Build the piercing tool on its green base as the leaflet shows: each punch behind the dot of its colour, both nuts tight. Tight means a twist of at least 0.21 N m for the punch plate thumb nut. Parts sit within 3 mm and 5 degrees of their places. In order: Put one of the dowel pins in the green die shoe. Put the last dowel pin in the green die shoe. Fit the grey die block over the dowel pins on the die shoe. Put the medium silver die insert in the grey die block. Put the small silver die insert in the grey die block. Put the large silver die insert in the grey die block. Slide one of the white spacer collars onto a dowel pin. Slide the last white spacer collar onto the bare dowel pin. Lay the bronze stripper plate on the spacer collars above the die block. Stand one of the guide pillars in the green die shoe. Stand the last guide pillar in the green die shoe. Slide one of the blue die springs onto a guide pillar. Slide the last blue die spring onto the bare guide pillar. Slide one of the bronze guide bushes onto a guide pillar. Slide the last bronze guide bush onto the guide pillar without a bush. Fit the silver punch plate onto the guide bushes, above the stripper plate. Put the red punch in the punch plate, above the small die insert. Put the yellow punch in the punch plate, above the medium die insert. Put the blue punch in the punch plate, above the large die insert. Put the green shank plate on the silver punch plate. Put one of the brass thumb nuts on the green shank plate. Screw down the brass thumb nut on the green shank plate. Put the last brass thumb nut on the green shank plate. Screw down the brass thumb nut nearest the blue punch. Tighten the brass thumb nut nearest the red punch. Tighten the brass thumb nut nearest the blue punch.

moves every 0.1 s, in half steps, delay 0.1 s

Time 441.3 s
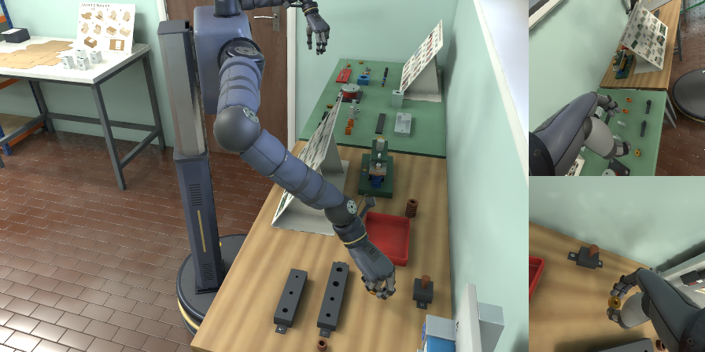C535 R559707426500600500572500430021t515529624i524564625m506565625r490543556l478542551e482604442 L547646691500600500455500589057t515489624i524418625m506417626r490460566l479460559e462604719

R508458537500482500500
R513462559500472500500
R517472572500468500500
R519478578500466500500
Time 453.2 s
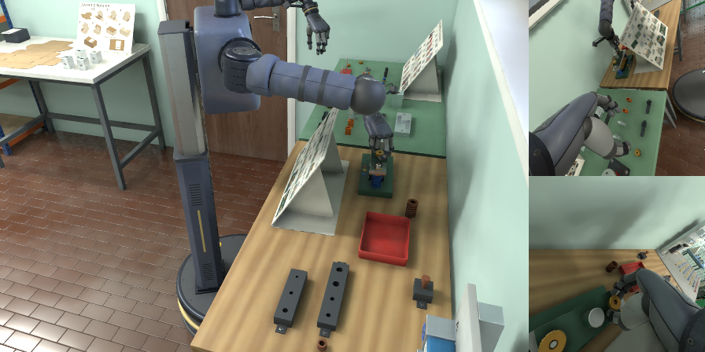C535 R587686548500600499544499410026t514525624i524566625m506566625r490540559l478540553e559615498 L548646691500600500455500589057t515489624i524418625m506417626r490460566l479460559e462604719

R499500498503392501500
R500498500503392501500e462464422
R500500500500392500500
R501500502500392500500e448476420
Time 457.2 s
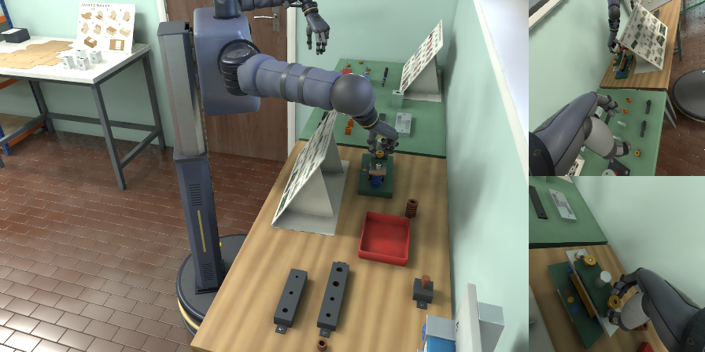C535 R587686547500600499596500526025t513526624i524566625m507567625r491540559l479540554e545601471 L547646691500600500455500589057t515489624i524418625m506417626r490460566l479460559e462605719

Rt502502501i500497501m500497501r499501507l500499506
Rt502499501m500496501
Ri499496500m500495500
Rt501506499i499498499m500498499
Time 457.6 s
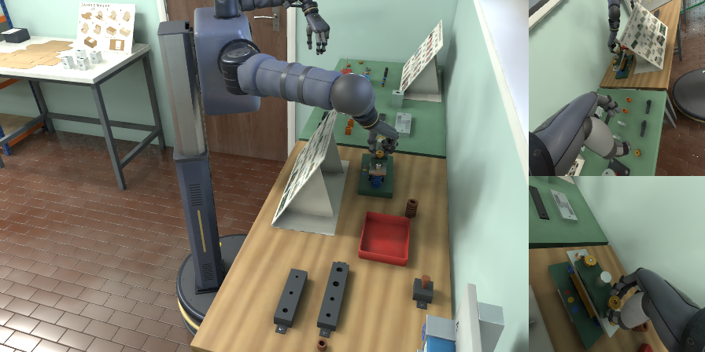C535 R587686548500600500596500528024t515526625i524564626m507564626r490540565l478539559e544601471 L547646691500600500455500589057t515489624i524418625m506417626r490460566l479460559e462605719

Rt501513497i499496498m499496497r500500498l501501498
Rt502518495i499493497m499494496r500500497
R500498500500508500500l501501497
R500498500500546500500t502516495i499491497m500492497r500500497l501500497
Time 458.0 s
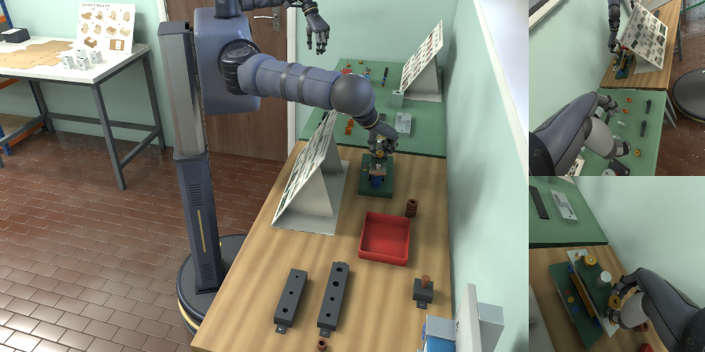C535 R587686548500600500596500527020t515528624i524564625m506563624r490541563l479540557e544601471 L547646691500600500455500589057t515489624i524418625m506417626r490460566l479460559e462605719

R502500499500586500500r500500497e542522551
R502500499500604500500i498491498l500500498
R502498499499608498500m500493498r500501497l500500498e550522582
R500498500497608499500
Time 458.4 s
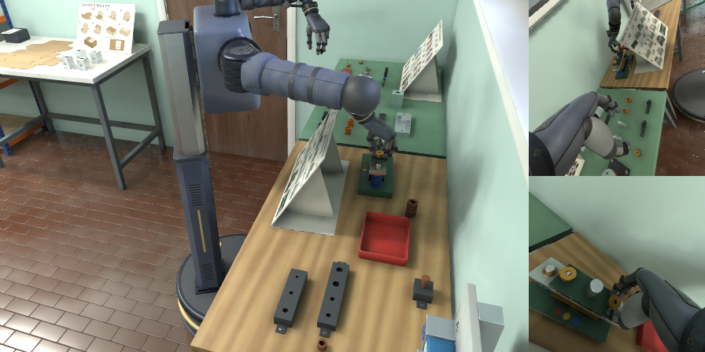C535 R587686547500600501593501464020t515528624i524563625m506563624r490540560l479540555e551605480 L547646691500600500455500589057t515489624i524418625m506417626r490460566l479460559e462603719

R499498498498608501500t502517496r500501497l500501498
R499500498500608500500e524536568
R499500498500600500500
R499498498498562501500t502517495r500501499l500501499
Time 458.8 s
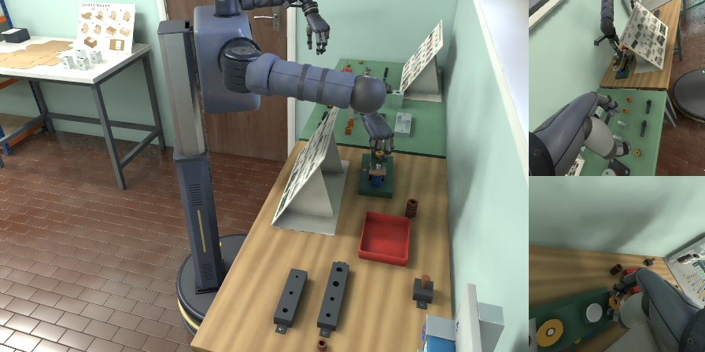C535 R587686547501600500538500408020t514528624i524563625m506563625r490541557l478541552e559612496 L548646691500600500455500589057t515489624i524418625m506417626r490460566l479460559e462604719

R499498498499522503500
hold
hold
Rt502513496i499494498m500495498r500501499
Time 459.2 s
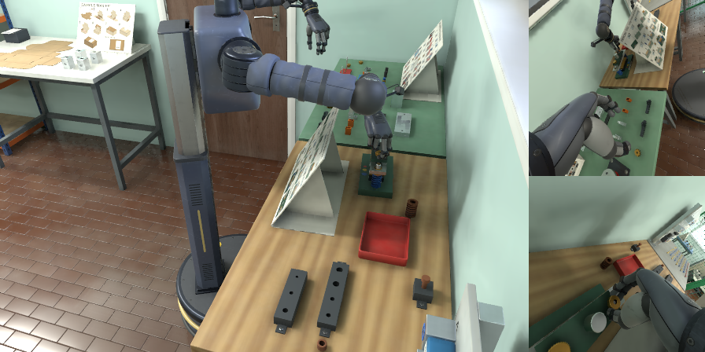C535 R587686547499600500521500402020t514528624i524563625m506563625r490542557l478541552e560615500 L547646691500600500455500589057t515489624i524418625m506417626r490460566l479460559e461604719

Rt501505499i500498499m500498499r500500499
Rt500499500i500501500m500501500r500499500
Rt500498500i500502500m500502500r500499501
Rt500497500i500503500m500504500
R500500500i500503500
hold
Ri500502500m500501500r500500501l500499501
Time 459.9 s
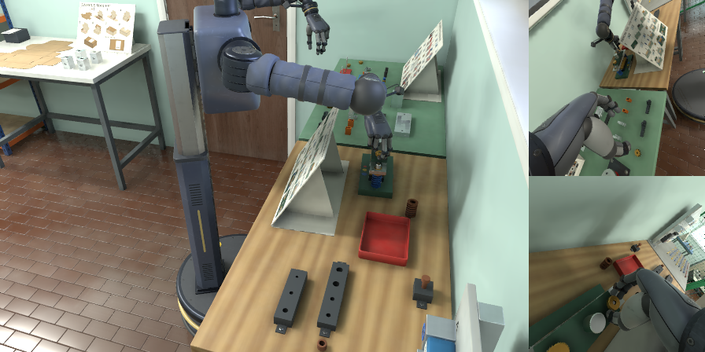C535 R587686547500600500521500402027t514524624i524566625m506566625r490542557l478541551e560615500 L547646691500600500455500589057t515489624i524418625m506417626r490460566l479460559e462604719

Rt500501500m500501500r500500503l500499504
Rt501501500r500499503l500499503
R500500500500492500500t501502500l501498504
R502500499500454500500r500498504l501498503e496482482
R502500499502414499500l501499503
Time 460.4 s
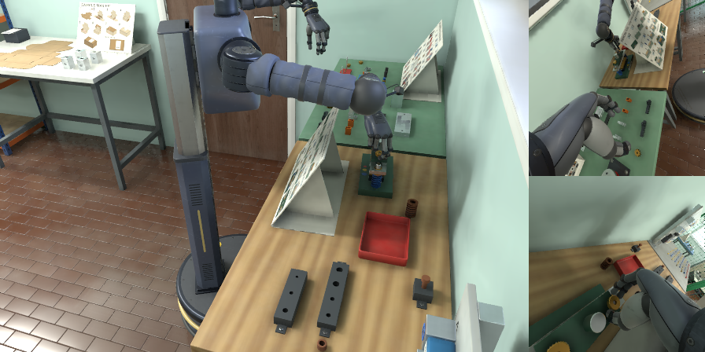C535 R587686547499600500523500403028t515525624i524568625m506568625r490541560l478540555e560615500 L547646691500600500455500589057t515489624i524418625m506417626r490460566l479460559e462604719

R500500500502396499500e481462441
R499500498500394500500r500500502l500500501
R499498498500392500500l500500501e463468426
R500498500500392500500
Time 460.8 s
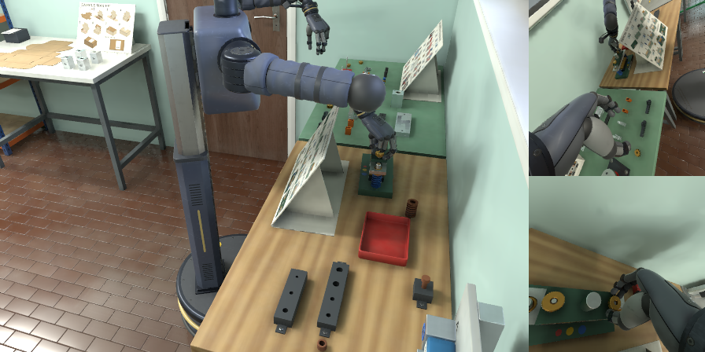C535 R587686548499600500582500442028t515525625i524568625m506568625r490539564l479539558e556608488 L547646691500600500455500589057t515489624i524418625m506417626r490460566l479460559e462604719

R500500500502392499500r500501501e447476423
R500500500502400499500
R500498500502438499500t499502499
R500498500502478499500t499501500
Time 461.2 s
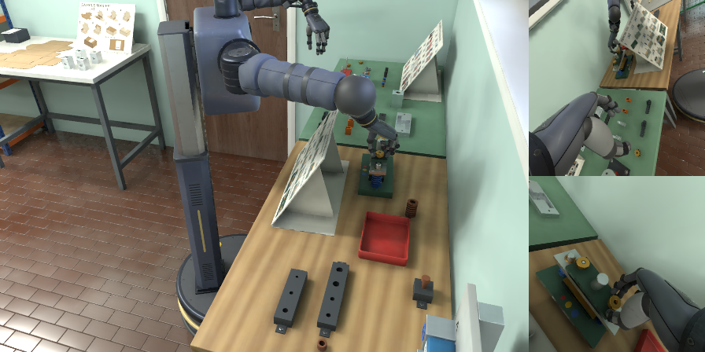C535 R587686548499600499598501518028t515525625i524568625m506568625r490540565l479539559e546602473 L547646691500600500455500589057t515489624i524418625m506417626r490460566l479460559e462605719

R500500500502496499500
Rt500503500i500496500m500496500r500500501l500500501
Rt500505500i500495500
Rt500501500m500496500
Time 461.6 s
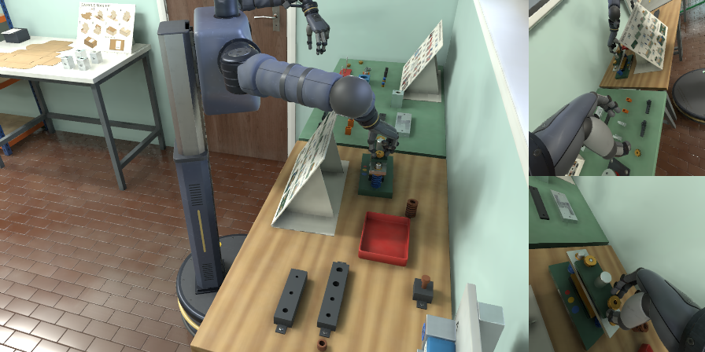C535 R587686548500600500596500528026t515526625i524567625m506567625r490540565l479539559e544602470 L547646691500600500455500589057t515489624i524418625m506417626r490460566l479460559e462604719

R502500499t500503499i499500500m500499500
Rt501510498i499497499m500497499r500500498l501501498
Rt501517495i499494498m500495497r500500497
R500500500500508500500t502518495i499493498m500494497l501501497e507494508
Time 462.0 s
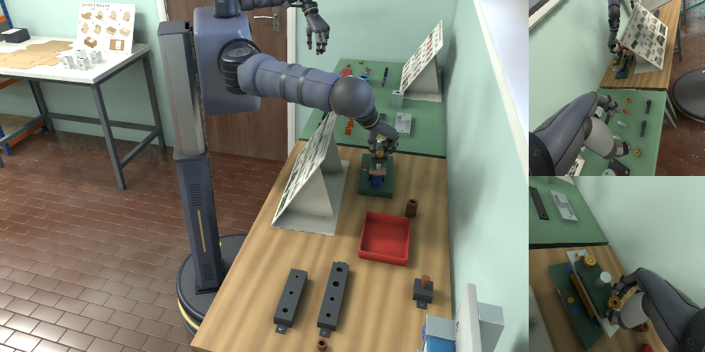C535 R587686548500600500596500528023t515527624i524564625m506564625r490540566l479539559e544602470 L547646691500600500455500589057t515489624i524418625m506417626r490460566l479460559e462604719

R502500499500546500500t501519495i499492498m500493498r500500497l501500497e525504530
R504500499500586500500t502517495r500500497
R502500499500604500500m499493498l500500498e548530569
R502500499498608501500t502518495r499500497l500500498
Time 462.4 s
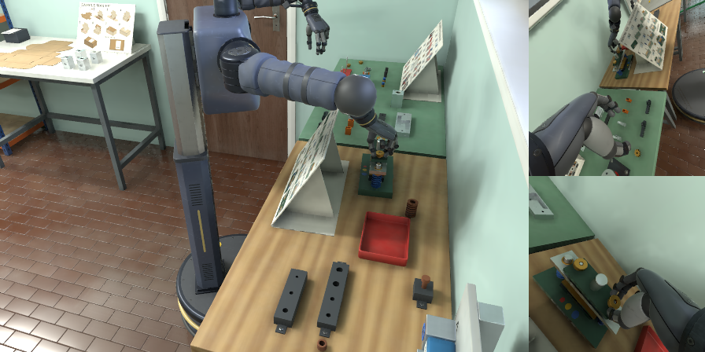C535 R587686548500600500600500504020t514529624i524563625m507564625r491540562l479540556e549604476 L547646691500600500455500589057t515489624i524418625m506417626r490460566l479460559e462604719

R502500499498608501500l500500498e544528582
R501500497498608501500
R499500498498610501500t503518495r500501498l500501498e526532565
R499500498498602501500t503514496i499495498m500495498
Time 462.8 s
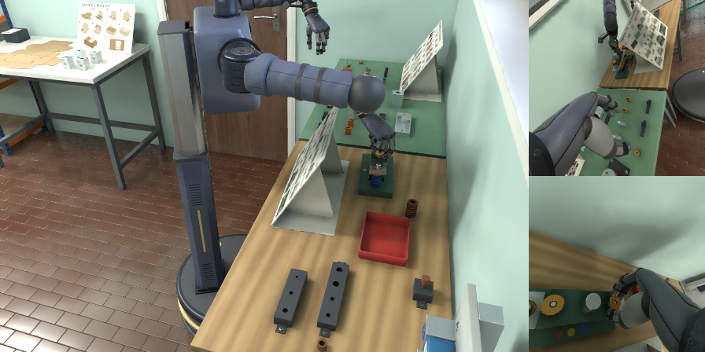C535 R587686548500600501565501424020t513528624i524563625m506563625r490540559l479540553e558611492 L547646691500600500455500589057t515489624i524418625m506417626r490460566l479460559e462604719

R499500498498564501500t501505499i500498499m500498499r500500499l501500500
Rt500499500i500501500m500501500r500499501l500499501
Rt500498500i500502500m500502500
Rt500498500i500503500m500503500
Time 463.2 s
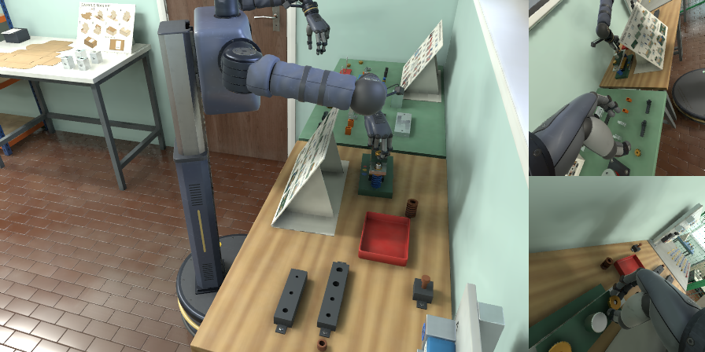C535 R587686548500600500521500402022t513527625i524563625m506564625r490540558l479540553e560615500 L548646691500600500455500589057t515489624i524418625m506417626r490460566l479460559e462604719

hold
R500500500500492500500t500499500
R502500499500456500500
R502500499500414500500e488468458
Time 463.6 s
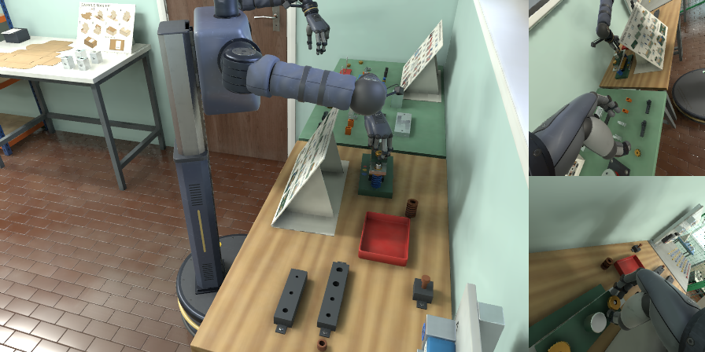C535 R587686547500600500523500403027t513525625i524566625m506567625r490540559l478539553e560615500 L547646691500600500455500589057t515489624i524418625m506417626r490460566l479460559e462604719

R499498498500396500500t501500500i500501500r500500502l501500502
R497498499500392500500e472466433
R498500501500392500500
R501500502502392499500e455470420
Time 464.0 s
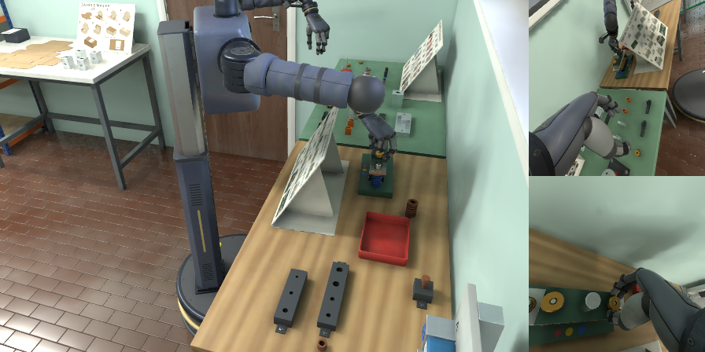C535 R587686547500600499582500442028t514524625i524567625m506567625r490540560l479539555e556608488 L547646691500600500455500589057t515489624i524418625m506417626r490460566l479460559e462604719

R500500500502392499500t500501500r500500501l500500501
R500498500500400500500r500500502l500500502e451474434
R499496498502438499500
R500498500502478499500r500500502l500500502
